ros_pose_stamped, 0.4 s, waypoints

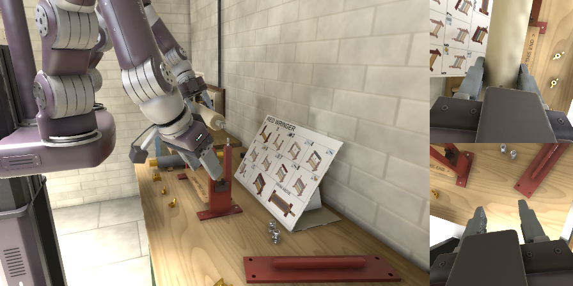R 335 -390 277, 49 26 -83, 45 -89 -2, 52. L 450 0 309, 31 -42 -85, -94 -2 -33, 52. Base. Camera 184 -898 499, 31 90 -30, 95 -32 -1
right_pose: {position: {x: 0.3354, y: -0.3904, z: 0.2766}, orientation: {x: -0.932, y: -0.217, z: -0.279, w: 0.074}}
right_gripper: {position: 0.0522}
left_pose: {position: {x: 0.4505, y: -0.0001, z: 0.3089}, orientation: {x: 0.661, y: -0.699, z: 0.271, w: 0.034}}
left_gripper: {position: 0.0516}
base: {forward: 0.0000, left: 0.0000, turn_left: 0.000}

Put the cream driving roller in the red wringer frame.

right_pose: {position: {x: 0.3351, y: -0.3898, z: 0.2766}, orientation: {x: -0.932, y: -0.217, z: -0.280, w: 0.074}}
left_pose: {position: {x: 0.4506, y: -0.0028, z: 0.1774}, orientation: {x: 0.653, y: -0.707, z: 0.269, w: 0.030}}
left_gripper: {position: 0.0400}
